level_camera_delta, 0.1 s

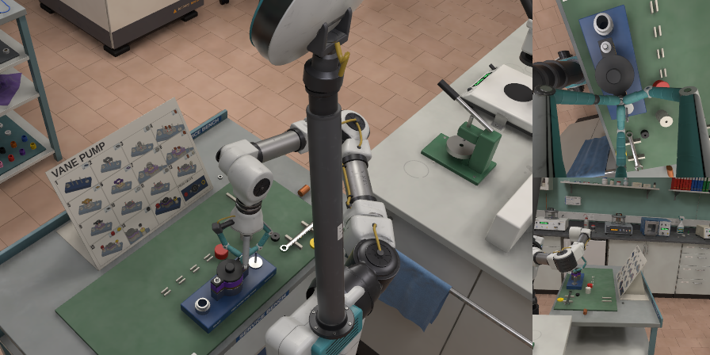R -4 1282 945, -6 100 -6, -5 6 100, 7, tips 0 -9 167, 9 5 167, -9 5 167. Camera 1375, 3 72 70, 100 -5 0

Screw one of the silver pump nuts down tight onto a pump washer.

R499500500496578495493t500501499i495497497m506498497
